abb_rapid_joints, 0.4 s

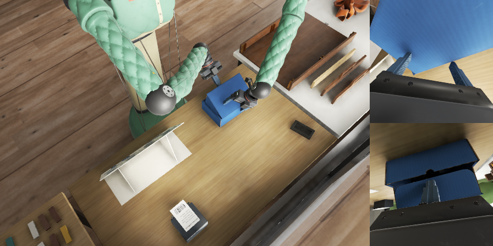R joints 73 0 -125 116 21 -93 132, 471 189 111, 67 9 -74, -6 100 6, 0. L joints 77 45 -115 101 108 -58 1, 610 176 96, -41 -31 -86, 58 64 -51, 96. Torso joints 902. Base. Camera 1163 -440 1333, -43 25 -87, 57 82 -5
T_ROB_R: MoveAbsJ [72.8,-0.2,-125.5,116.0,21.0,-93.1,132.4], vmax, fine, tool0;
T_ROB_R: g_MoveTo 0.0;
T_ROB_L: MoveAbsJ [77.1,45.0,-114.7,101.4,107.8,-58.4,1.0], vmax, fine, tool0;
T_ROB_L: g_MoveTo 96.4;
Set_torso [902.1];
Set_base [0.0,0.0,0.0];

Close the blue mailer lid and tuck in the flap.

T_ROB_R: MoveAbsJ [72.2,1.4,-123.8,115.0,25.2,-88.3,130.4], vmax, fine, tool0;
T_ROB_L: MoveAbsJ [75.9,44.4,-114.7,100.2,107.5,-57.9,0.5], vmax, fine, tool0;
T_ROB_L: g_MoveTo 96.2;
Set_torso [900.8];
